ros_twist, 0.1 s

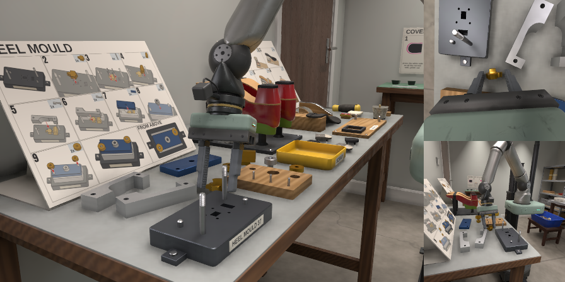R 361 -382 821, 33 8 -94, 16 -99 -2, 46. Camera 919 -36 1060, -82 -52 -24, -54 84 -1

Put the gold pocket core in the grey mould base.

twist: {linear: {x: -0.013, y: 0.000, z: -0.001}, angular: {x: 0.03, y: -0.18, z: 0.00}}
gripper: {position: 0.046}
